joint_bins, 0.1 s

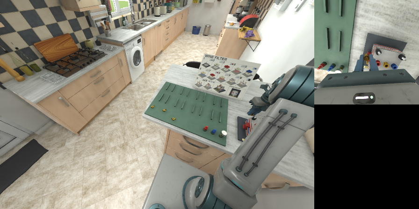R joints 10 34 -15 87 10 60 -45, 586 -192 138, -1 0 -100, 30 -95 -1, 16. Torso joints 582. Base. Camera -6 182 669, 59 27 -76, 42 -91 0

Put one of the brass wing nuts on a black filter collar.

131 132 128 120 129 131 129 16 128 128 128 128
